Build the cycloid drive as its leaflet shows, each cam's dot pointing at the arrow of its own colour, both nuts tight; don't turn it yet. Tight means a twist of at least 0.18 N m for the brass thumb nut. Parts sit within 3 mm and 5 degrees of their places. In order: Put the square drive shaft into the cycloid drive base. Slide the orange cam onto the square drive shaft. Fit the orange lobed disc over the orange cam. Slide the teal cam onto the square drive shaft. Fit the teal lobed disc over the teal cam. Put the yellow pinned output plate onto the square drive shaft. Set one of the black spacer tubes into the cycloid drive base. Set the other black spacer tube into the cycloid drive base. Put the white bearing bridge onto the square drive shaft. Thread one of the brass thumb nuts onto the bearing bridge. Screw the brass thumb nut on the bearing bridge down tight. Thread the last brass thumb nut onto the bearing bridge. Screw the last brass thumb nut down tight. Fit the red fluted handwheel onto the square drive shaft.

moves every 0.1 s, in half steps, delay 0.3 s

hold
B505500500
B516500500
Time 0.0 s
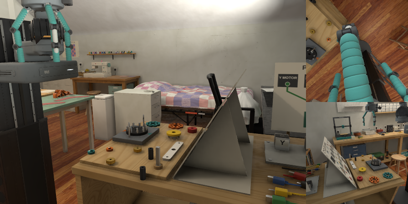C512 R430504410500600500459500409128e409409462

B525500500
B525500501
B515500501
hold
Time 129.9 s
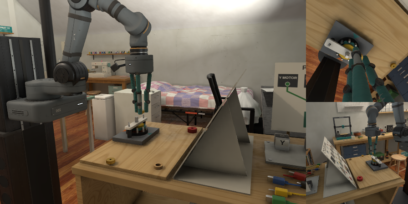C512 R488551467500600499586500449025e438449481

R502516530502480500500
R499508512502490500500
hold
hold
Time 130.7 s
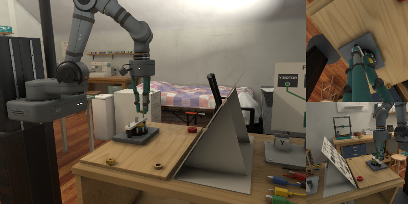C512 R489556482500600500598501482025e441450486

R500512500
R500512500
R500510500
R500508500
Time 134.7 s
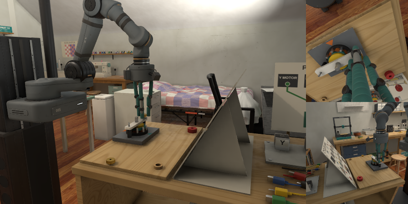C512 R489560482500600500515500599033e445452502

R502500500500426500500
R502500500500402500500
R500500500502390500500
R500498500502386500500
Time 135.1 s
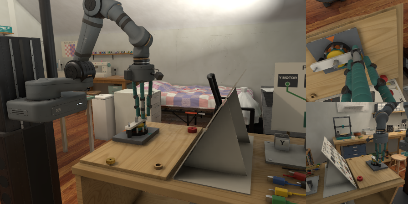C512 R489560482500600500482500598033e445452501

R500498498500384500500
R500500498500384498500
R500500500502384500500
R500500500502386500500
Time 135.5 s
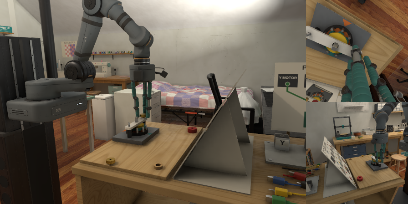C512 R489560482500600500413500549033e445451498

R500500500502386500500
R498500500502384500500
R500500500500384500500
R500500500500386498500e497500492
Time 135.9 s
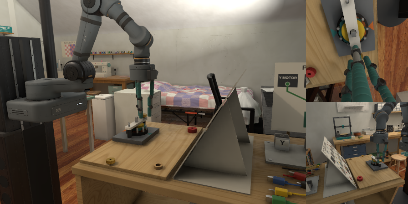C512 R489560482500600500407500464033e445450495

R500500500502386500500
R500498500502384500500
R500500498502384500500
R500500498500386500500
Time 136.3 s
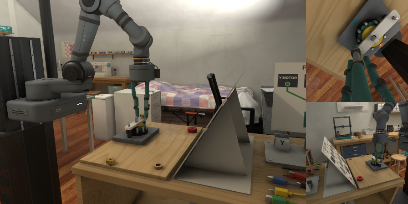C512 R489560482500600500469500405033e444450493

R500500500500386500500
R500500500502384500500
R500500500502384500500
R500500500502386500500
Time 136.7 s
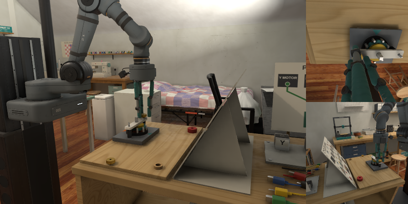C512 R489560482500600500555500416033e443450489

R500500500500386500500
R500500500500384500500
R500500500502394500500
R500498500502414500500
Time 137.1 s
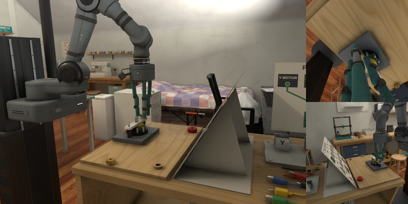C512 R489560482500600500599500490033e443450486

R500498500500444500489
R500500500500476500500
hold
hold
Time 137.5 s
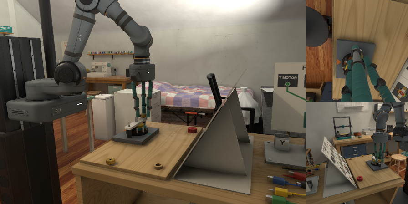C512 R489560481500600500585500552033e442450483

hold
hold
R500500500500516500495
R500500500500542500500
R500500500500572500500
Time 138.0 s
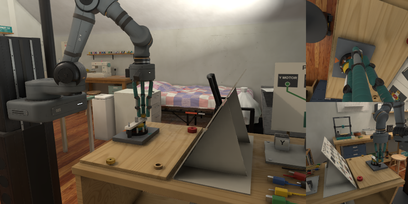C512 R489560482500600500584500554025e443450483

R500500500500596500500e501498518
R500500500500608500500
R500500500498612500500
R500500500500614500500
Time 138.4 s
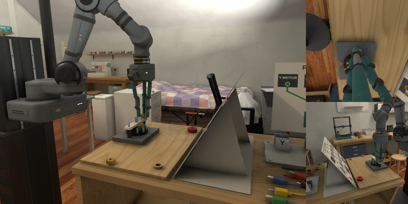C512 R489560482500600501599500516025e443450485

R500500500500614502500
R500500500500612502500
R500500500500612500500
R500500500500614500500
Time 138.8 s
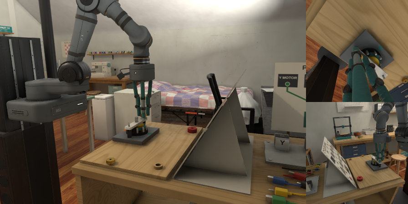C512 R489560482500600500576500435025e443450489

R500500500500614500500
R500500500500612500500
R500500502500612500500
R500500502498612502500
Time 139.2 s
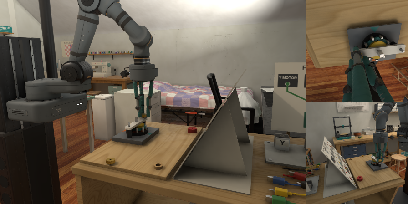C512 R489560481500600500499500400025e444450492

R500500502500614502500
R500500502500614500500
R500500502500612500500
R502500502500612500500
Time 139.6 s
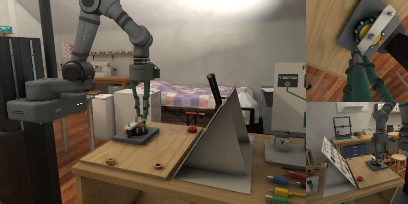C512 R489560481499600500423500436025e444451495

R502500502498614500500
R502500500498614500500
R502500500500612500500
R502500500500612500500
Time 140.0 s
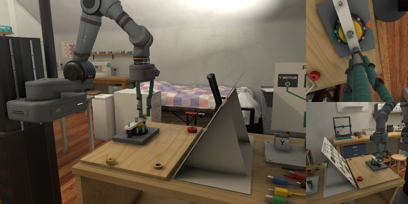C512 R489560481500600500402500518025e445451498

R502500500500612500500
R502500500500612500500
R502500500500614502500
R502500500500604502500
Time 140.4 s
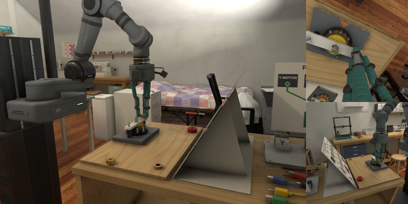C512 R489560482500600501450500587025e445452500

R502500500498584500500
R502500500498556500500
R502500500500524500500
hold
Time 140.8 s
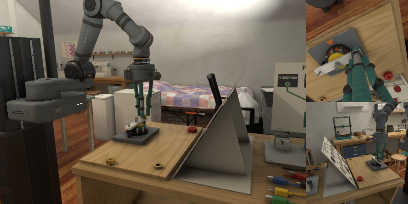C512 R489560482500600501528499596025e445453502

hold
R502500500500500500510
R502500500500500500508
R500500500
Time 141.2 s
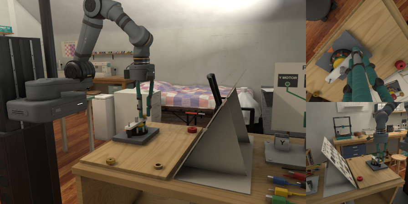C512 R489560482500600500545500589025e445453502

hold
R498500500500484500500
R500500500500456500500
R500500500500428500500
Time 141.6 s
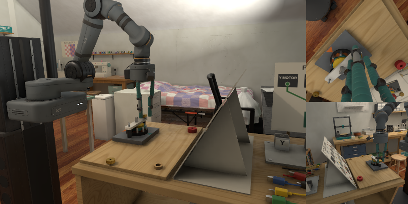C512 R490560482500600500545500589033e445453502

R500500500500404500500
R500500498502390500500
R500500500502386500500
R500500500500388498500
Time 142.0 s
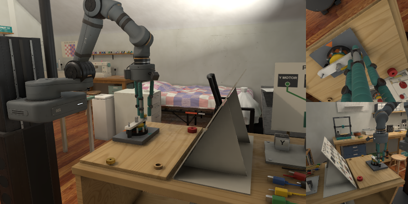C512 R489560482500600500506500600033e445452501

R500500500500388498500
R498500500502388500500
R500500500502388500500
R500502500500388500500
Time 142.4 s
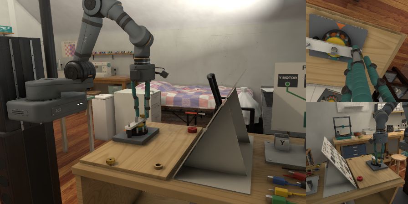C512 R489560482500600500428500569033e445451499

R500500500500388500500
R500500500502386500500
R500500500502386500500
R500500500502388500500
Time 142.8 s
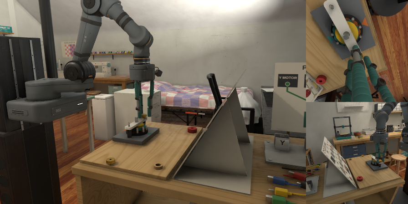C512 R489560482500600499401500490033e445451496

R500500500502388500500
R500500500502388500500e499498492
R500500500500388500500
R500500500500388500500
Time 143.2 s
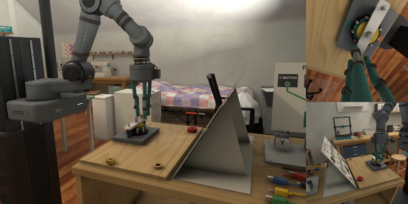C512 R489560482500600500444500417033e444450493

R500500498502388500500
R500500498502388500500
R500500500502388500500
R500500502500386500500
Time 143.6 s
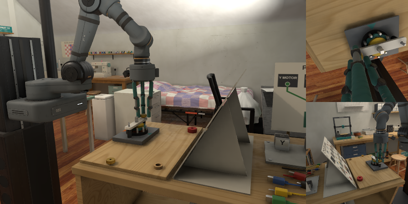C512 R489560482500600500527500404033e444450490

R500500500500388500500
R498500500502388500500
R500500500502388500500
R500500500502398500500
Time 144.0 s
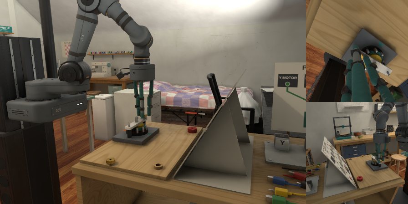C512 R489560482500600500591500459033e443450487

R500500500502416500500
R500500500500444498489
R500500500500476498500
R500500500
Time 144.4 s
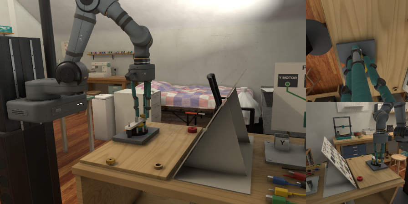C512 R489560482499600500593501537033e443450484

hold
hold
R502500500500500500495
R502500500500516500500
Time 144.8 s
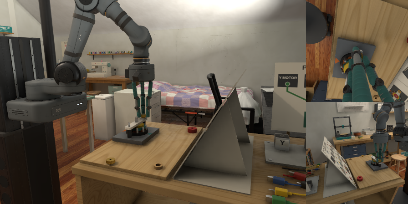C512 R489560482500600500585500553025e442450483

R502500500500544500500
R502500500500572500500
R502500500500596500500
R502500500500610500500
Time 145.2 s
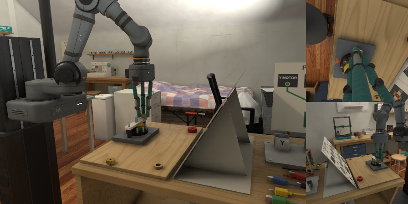C512 R489560482500600500590500544025e443450484

R500500500500614500500
R500500500500614502500
R500500498500612502500
R500500498500612500500e504500522
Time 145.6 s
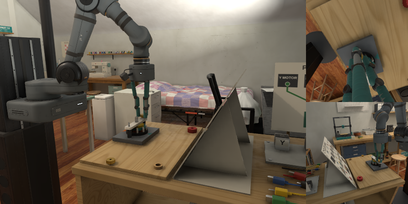C512 R489560482500600500596500471025e443450486

R500500500498614500500
R500500500498614500500
R500500500500612500500
R500500500500612500500
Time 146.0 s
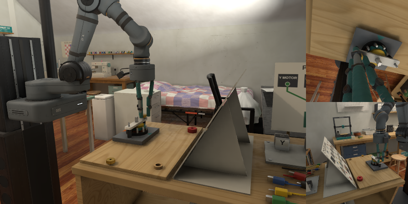C512 R489560482500600501540501408025e444450491

R500500500500614500500
R500500500500614502500
R500500500500612502500
R500500500498614500500
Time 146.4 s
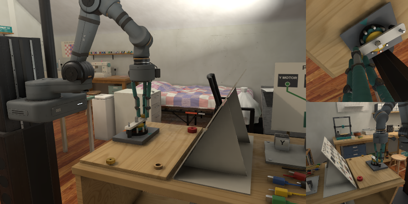C512 R489560482500600500456500410025e444450494

R500500500498614500500
R500500500500612500500
R500500500500612500500
R500500502500614502500
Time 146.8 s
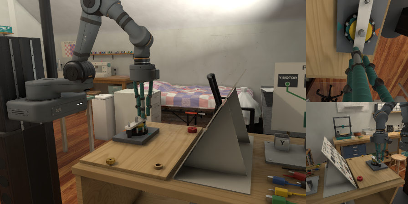C512 R489560481500600500403500477025e445451497

R500500502500614502500
R500500502498612500500
R500500502498612500500
R502500502500614502500
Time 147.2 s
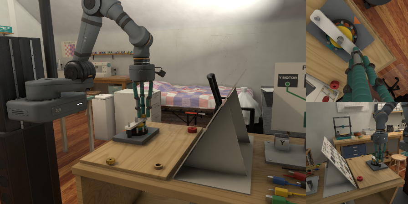C512 R489560481500600501420499560025e445452499

R502500502500614502500
R502500502500602500500
R502500500500582500500
R502500500500556500500
